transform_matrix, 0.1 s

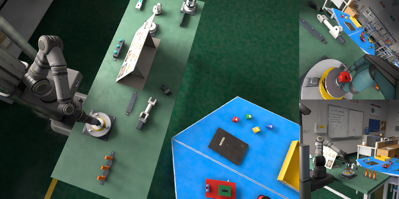R 416 -98 94, 1 0 -100, 99 -13 1, 15, tips 13 19 104, 13 56 106, 5 38 53. Base. Camera 786 -223 1212, -10 30 -95, 95 30 0
matrix: 0.127 0.992 0.012 0.416 0.992 -0.127 0.004 -0.098 0.006 0.011 -1.000 0.094; gripper: 0.015; thumb: 0.013 0.019 0.104; index: 0.013 0.056 0.106; middle: 0.005 0.038 0.053
base: 0.000 0.000 0.000

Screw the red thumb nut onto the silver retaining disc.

matrix: 0.125 0.992 0.011 0.412 0.992 -0.125 0.003 -0.097 0.004 0.011 -1.000 0.094; gripper: 0.012; index: 0.013 0.055 0.106
